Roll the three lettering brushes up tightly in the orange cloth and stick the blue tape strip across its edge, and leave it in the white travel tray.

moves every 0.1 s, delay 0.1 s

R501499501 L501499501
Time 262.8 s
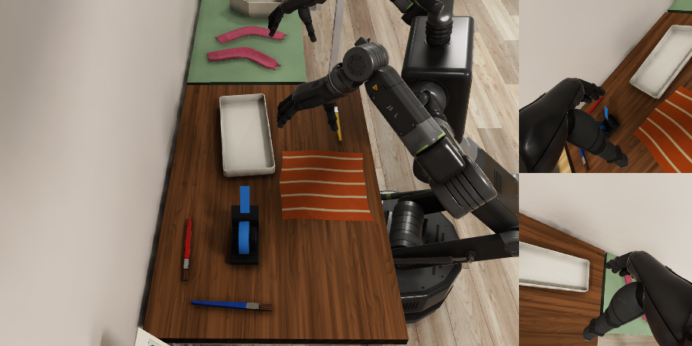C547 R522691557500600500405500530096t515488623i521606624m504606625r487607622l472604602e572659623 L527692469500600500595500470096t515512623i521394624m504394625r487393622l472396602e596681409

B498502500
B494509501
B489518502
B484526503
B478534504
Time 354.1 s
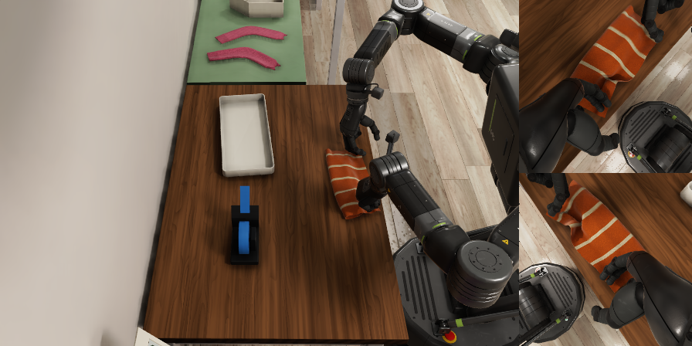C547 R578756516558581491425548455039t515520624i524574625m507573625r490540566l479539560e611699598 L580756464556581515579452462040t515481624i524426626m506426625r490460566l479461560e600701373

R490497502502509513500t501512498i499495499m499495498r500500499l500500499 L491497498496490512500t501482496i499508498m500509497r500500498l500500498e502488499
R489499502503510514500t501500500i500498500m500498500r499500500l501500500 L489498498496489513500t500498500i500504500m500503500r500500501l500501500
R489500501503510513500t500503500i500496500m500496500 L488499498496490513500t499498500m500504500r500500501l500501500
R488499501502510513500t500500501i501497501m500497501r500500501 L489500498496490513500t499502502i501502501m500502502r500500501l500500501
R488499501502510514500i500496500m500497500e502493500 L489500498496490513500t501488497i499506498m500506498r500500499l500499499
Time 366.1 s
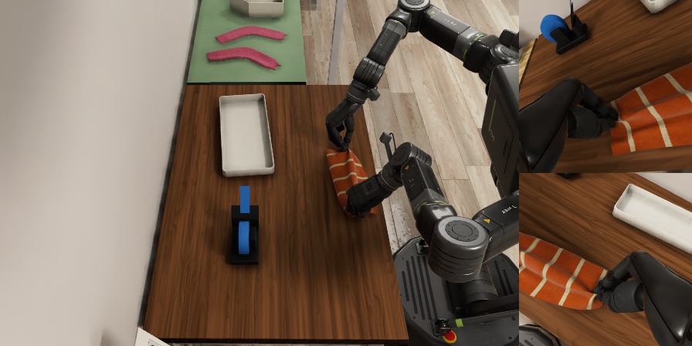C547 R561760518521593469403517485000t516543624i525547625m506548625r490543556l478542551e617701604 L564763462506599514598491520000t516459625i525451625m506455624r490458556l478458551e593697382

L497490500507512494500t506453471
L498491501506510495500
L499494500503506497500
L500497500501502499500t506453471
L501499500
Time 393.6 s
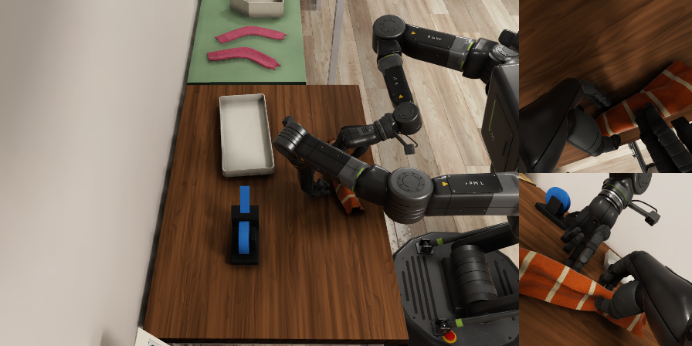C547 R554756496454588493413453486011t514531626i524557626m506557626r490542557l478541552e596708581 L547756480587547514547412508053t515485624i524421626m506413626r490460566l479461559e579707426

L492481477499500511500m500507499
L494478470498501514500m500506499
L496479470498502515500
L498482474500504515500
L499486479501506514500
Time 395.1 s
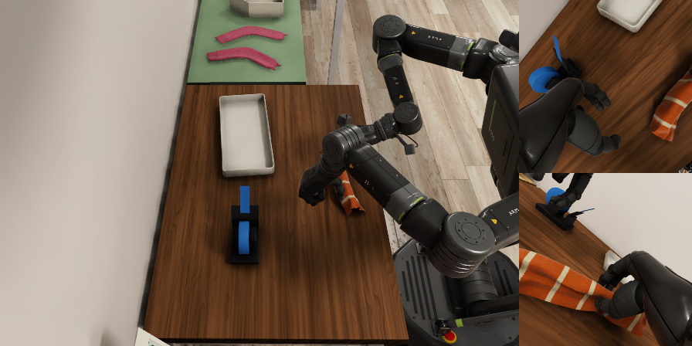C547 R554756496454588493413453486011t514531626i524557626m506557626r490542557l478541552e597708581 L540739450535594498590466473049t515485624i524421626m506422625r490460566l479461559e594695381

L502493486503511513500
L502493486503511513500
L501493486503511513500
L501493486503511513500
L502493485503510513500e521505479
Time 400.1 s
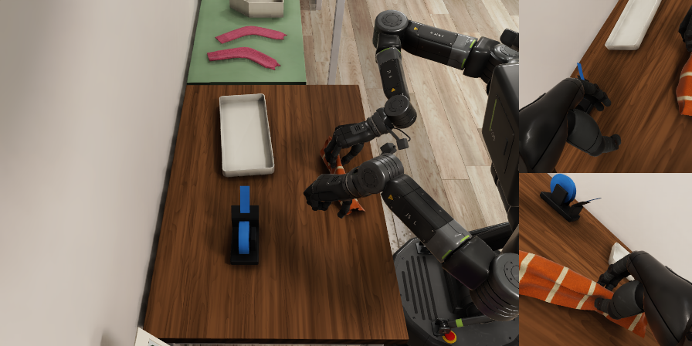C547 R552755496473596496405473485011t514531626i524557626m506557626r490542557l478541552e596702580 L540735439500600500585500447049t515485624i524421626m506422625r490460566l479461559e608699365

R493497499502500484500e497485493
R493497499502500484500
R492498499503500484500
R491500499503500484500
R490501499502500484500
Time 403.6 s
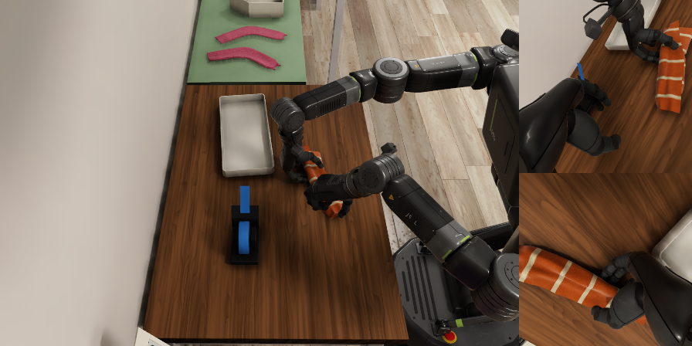C547 R536761493573567511434574489041t514517624i524577625m506571623r490541564l478540557e586707526 L540735439500600500585500447049t515485624i524421626m506422625r490460566l479461559e608699365

R501499501500500502500i500501500m500517502r500499501
R498500501499500504500i500499500
R496500501499500505500m501514502r500499501
R496500501499500505500m501512502l501499501
R494498500499500509500e499493518
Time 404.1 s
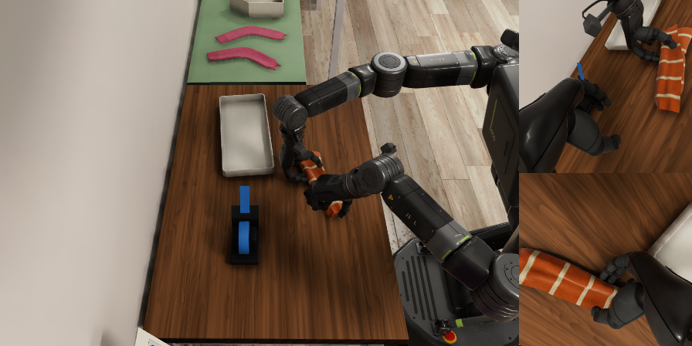C547 R534760493568573511428569489046t514517624i524577625m506580625r490540566l478540559e585705532 L540735439500600500585500447049t515485624i524421626m506422625r490460566l479461559e608699365

R492496501498500515500m500508501e499489531
R493489503497500518500m500504501
R496479506496500519500m500501501
R502474512496500519500m500492500
R506473521497500518500m500490499
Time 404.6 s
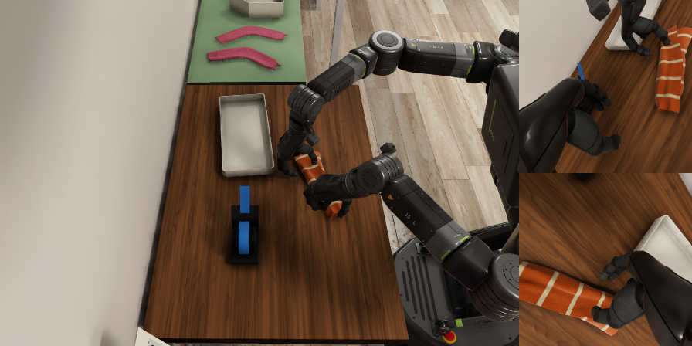C547 R529754495542591508411542486049t514517624i524577625m507585627r490540566l479539560e586697553 L540735439500600500585500447049t515485624i524421626m506422625r490460566l479461559e608699365

R512476533497500517500
R516479543497500515500m500496499e525486562
R521482548497499514500e530490561
R524485547497497513500m500499500e534495557
R527490545498495510500
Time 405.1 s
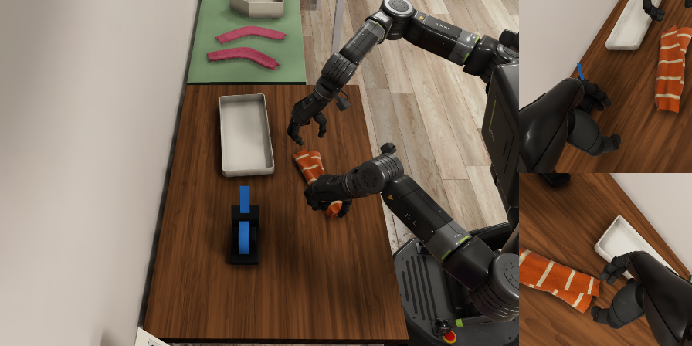C547 R537744516514599503403514483045t514517624i524577625m506577625r490540566l479539560e600691584 L540734439500600500585500447049t515485624i524421626m506422625r490460566l479461559e608699365

R530494545498493508500
R531496544498491507500
R531497543498491507500
R521497529499494504500
R509498512500498501500
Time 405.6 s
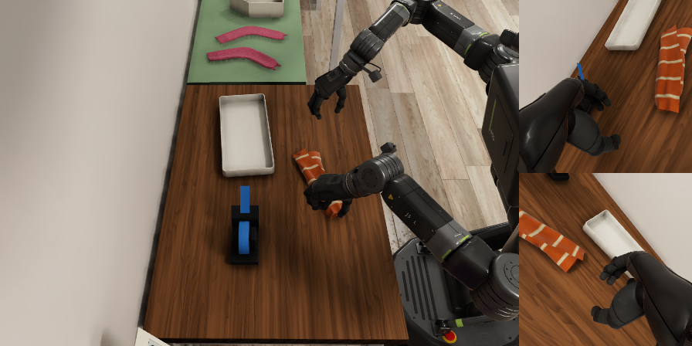C547 R551742538500600500405500470044t514517624i524577625m506576625r490540566l479539560e623696608 L540734440500600500585500447049t515485624i524421626m506422625r490460566l479461559e608699365

hold
hold
hold
hold
R502499501
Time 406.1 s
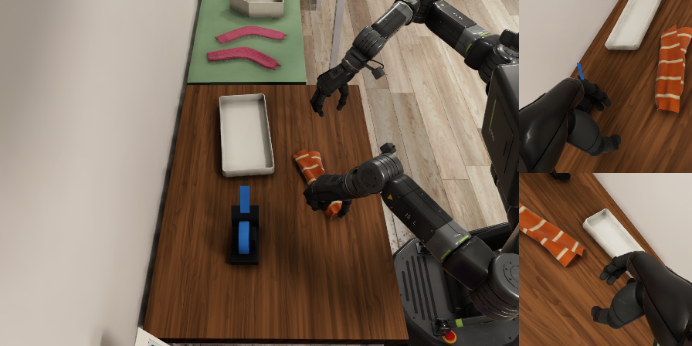C547 R551742538500600501405501469044t514517624i524577625m506576625r490540566l479539560e623696608 L540735439500600500585500447049t515485624i524421626m506422625r490460566l479461559e608699365

hold
R501499500
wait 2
L499495501498507498500t500499500i500503500m500502500
L496492502496514497500t500493500i500508500m500507500
L495490502494517496500t500488500i500513500m500512500
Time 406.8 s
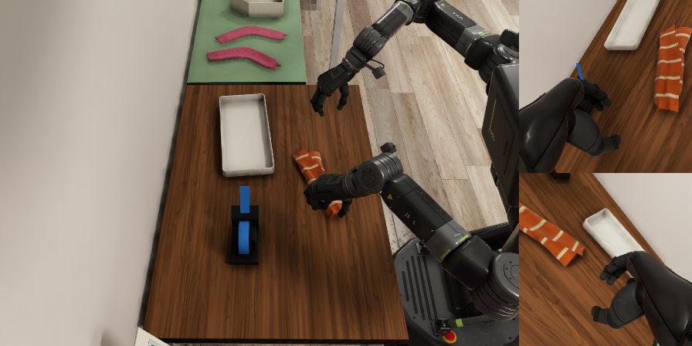C547 R551742538500600501405501470044t514517624i524577625m506576625r490540566l479539560e624696608 L539733440502600498581498441047t515485624i524423626m506423625r490460566l479461559e606698367

L495491502494517496500t500489500i500506500
L495490502494516497500t500496500i500506500m500505500
L495491501494516497500t500497500m500502500
L496491501494516496500i500504499r500500499e488491516
L496491501495516496500t500494499i500505499m500504499r500500497l500499498
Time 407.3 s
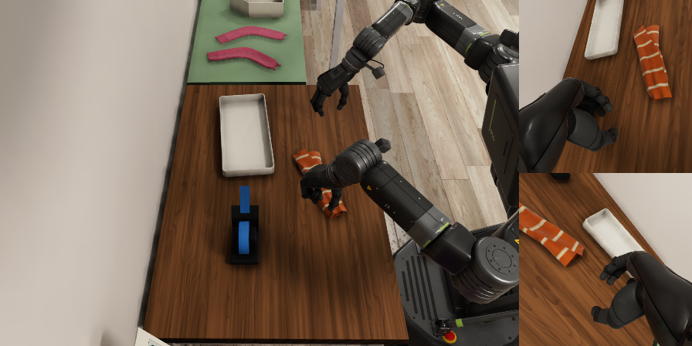C547 R551742538500600501405501469044t514517624i524577625m506576625r490540566l479539560e624696608 L536729440506599486559485420026t515474624i524434626m506433625r490460566l479461559e599695375

L496490502495516497500t500499500i500501500m500501500r500500499l500500501
L495491502494516497500i500499500r500500501l500500501
L495491502494516496500t500501500
L496491501494516496500
L496491501494517496500
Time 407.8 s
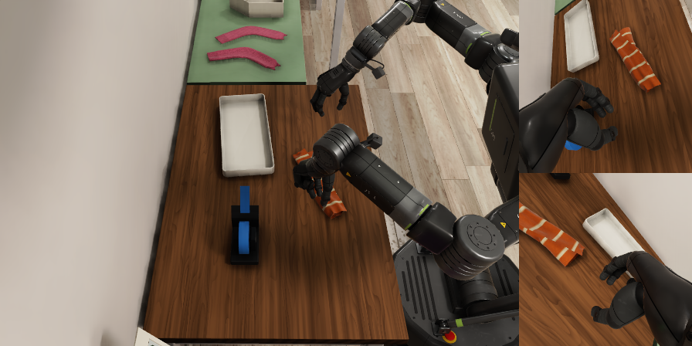C547 R551742538500600501405501470044t514517624i524577625m506576625r490540566l479539560e624696608 L533725440507596474531473409022t515472624i524435625m506435625r490460566l479461560e592692385

L497491501494516497500
L498494501497509498500
L500497500499503500500
hold
hold
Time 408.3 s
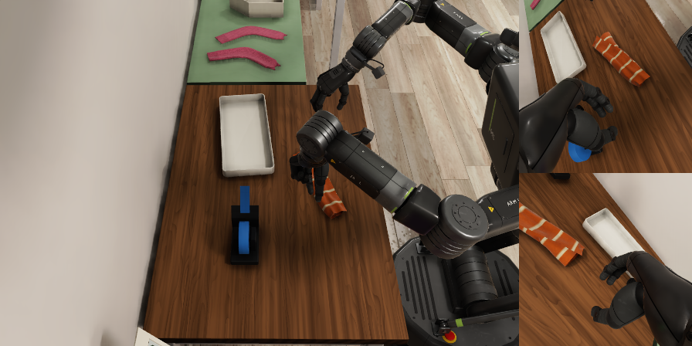C547 R551742538500600501405501469044t514517624i524577625m506576625r490540566l479539560e624696608 L531722441505594467514466407022t515472624i524435625m506435625r490460566l479461560e589690391

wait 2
L501499499
hold
L501500499
hold
L501499499
hold
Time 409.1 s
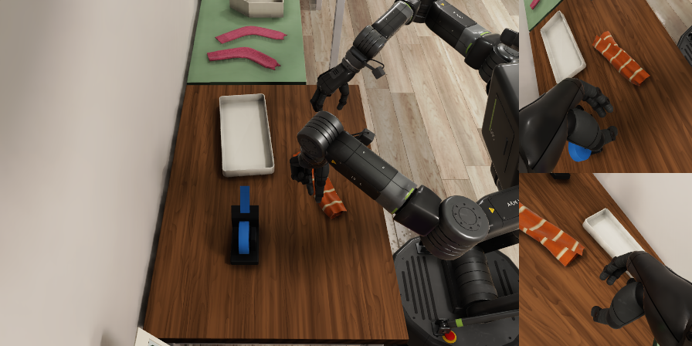C547 R551742538500600501405501469044t514517624i524577625m506576625r490540566l479539560e624696608 L531722440505594467514466407022t515472624i524435625m506435625r490460566l479461560e589690391

B504500496
B515501483
B528502468
B538503457
L496502501499500499500 B540503455
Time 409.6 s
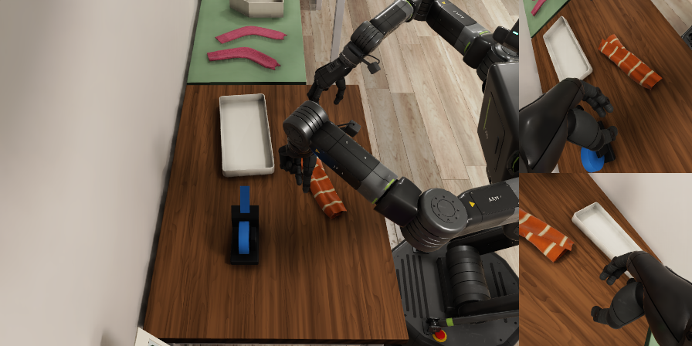C547 R546742548500600501403500478044t514517624i524577625m506576625r490540566l479539560e624696612 L519722452502594467506467406022t515472624i524435625m506435625r490460566l479461560e572690399

B534503461
B522502475
L507495498
hold
hold
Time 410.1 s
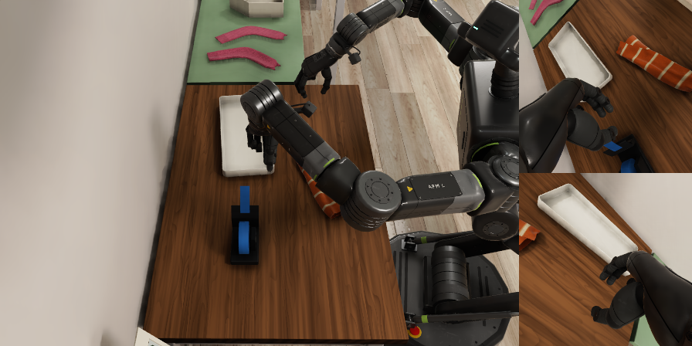C547 R542742558500600500401500485044t514517624i524577625m506576625r490540566l479539560e625696616 L506722465500594466499466406022t515472624i524435625m506435625r490460566l479461560e556690406

hold
hold
hold
hold
hold
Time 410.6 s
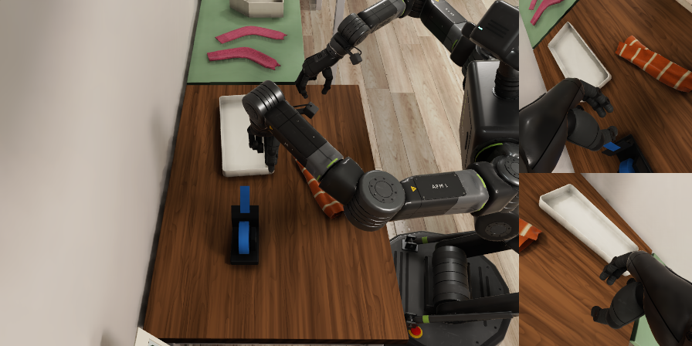C547 R541742558501600500401501485044t514517624i524577625m506576625r490540566l479539560e624696615 L506723465500594466499466406022t515472624i524435625m506435625r490460566l479461560e555690407

hold
hold
L479501499
L459502498
L459506498500501500500
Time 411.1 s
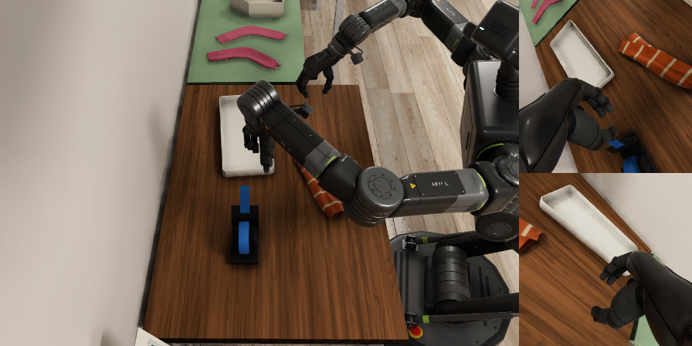C547 R541742558500600501401501485044t514517624i524577625m506576625r490540566l479539560e624696615 L498723464500594466499466406022t515472624i524435625m506435625r490460566l479461560e553690415

L471509499
L485511498
L495513498
L500509499
L501503499
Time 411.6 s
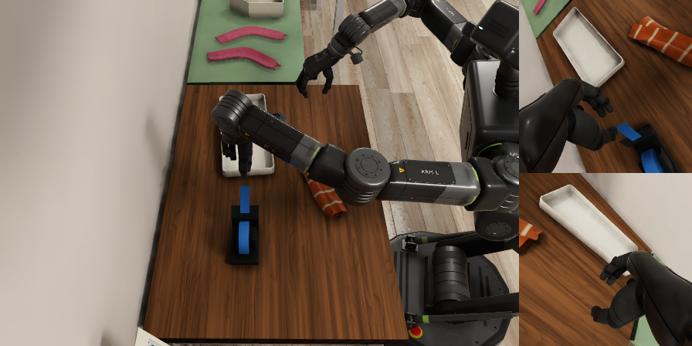C547 R541742558501600501401501485044t514517624i524577625m506576625r490540566l479539560e624696615 L489729464500594466498466406022t515472624i524435625m506435625r490460566l479461560e552692424

hold
hold
L501505497
L501511493
L502515491
L502514491
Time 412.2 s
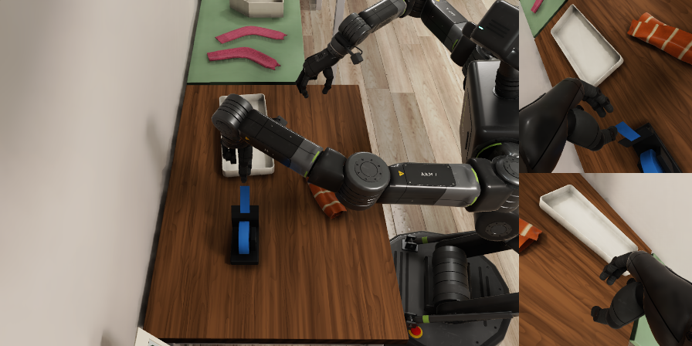C547 R541742559501600500401501485044t514517624i524577625m506576625r490540566l479539560e624696615 L489732463499594466498466406022t515472624i524435625m506435625r490460566l479461560e552694421

L502513492
L502512493e501504492
L501508496
hold
hold
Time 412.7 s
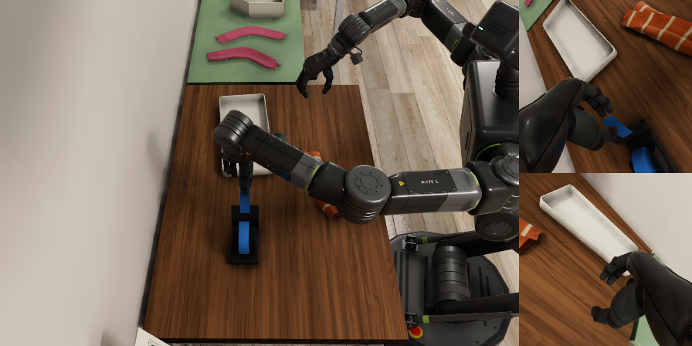C547 R541742558501600501401501485044t514517624i524577625m506576625r490540566l479539560e624696615 L489738460499594466498466406022t515472624i524435625m506435625r490460566l479461560e552697417

Lt500498500i500502500m500503500
L502499499t500496500i500504500m500505500
Li500504500m500505500
Lt500496500i500504500m500505500
Lt500497500i500504500m500505500
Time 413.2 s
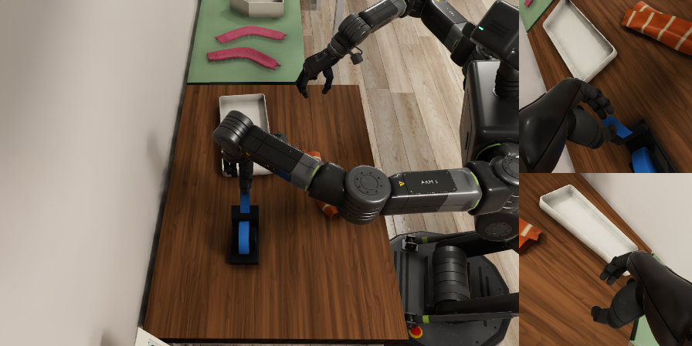C547 R541742558501600501401501485044t514517624i524577625m506576625r490540566l479539560e624696615 L489738460499594466498466406013t515468624i524439625m506440625r490460566l479461560e552697417

Lt500497500i500504500m500505500
Lt500497500i500505500m500505500
Lt499497500i500505500m500505500
Lt499497500i500505500m500505500
Lt500496500i500505500
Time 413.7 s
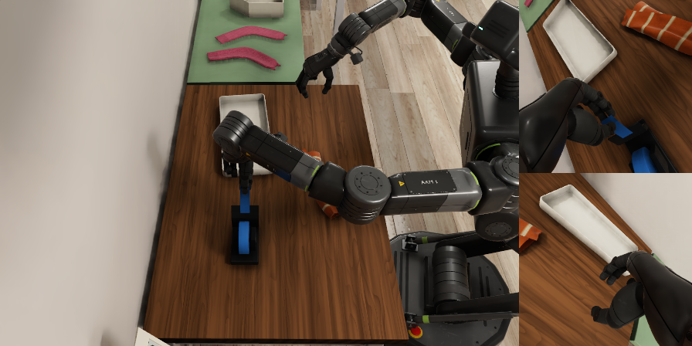C547 R541742558501600501401501485044t514517624i524577625m506576625r490540566l479539560e624696615 L489739460499594466498466406002t515463624i524446625m506448626r490460566l479461560e552697417

Li500505500m500505500
Lt500496500i500505499m500505500
Lt500496500i500505498
Lt500495500i500504499
Lt500493500
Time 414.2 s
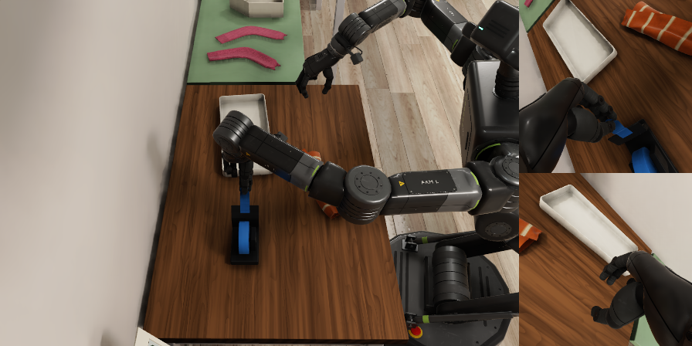C547 R541742558501600501401501485044t514517624i524577625m506576625r490540566l479539560e624696615 L489738460499594466498466406000t515462625i525451625m507451627r490460566l479461560e552697417

Lt500494498i499501500m499504498
Lt501489496i498503498m499506496r500500498l500500498
Lt501485494i497507497m499509495r500500497l501500497
Lt502484495
Lr500500497l501499497
